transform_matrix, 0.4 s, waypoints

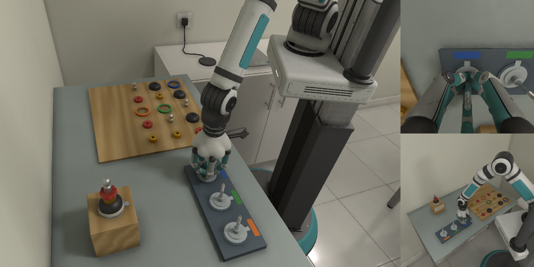R 363 396 39, 0 0 -100, 52 85 0, 11, tips 0 -12 147, 12 -4 147, 9 11 147, -9 12 146, -12 -4 147. Base. Camera 410 992 668, -2 -77 -64, -100 -5 8
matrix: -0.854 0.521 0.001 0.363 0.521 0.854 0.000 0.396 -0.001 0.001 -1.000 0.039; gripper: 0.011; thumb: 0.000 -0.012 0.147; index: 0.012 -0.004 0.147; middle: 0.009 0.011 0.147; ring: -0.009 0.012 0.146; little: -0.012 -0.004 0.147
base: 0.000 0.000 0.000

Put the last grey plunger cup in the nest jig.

matrix: -0.854 0.521 0.001 0.364 0.521 0.854 0.000 0.396 -0.001 0.000 -1.000 0.038; gripper: 0.017; thumb: 0.000 -0.017 0.146; index: 0.016 -0.005 0.147; middle: 0.011 0.015 0.146; ring: -0.011 0.015 0.146; little: -0.017 -0.005 0.147
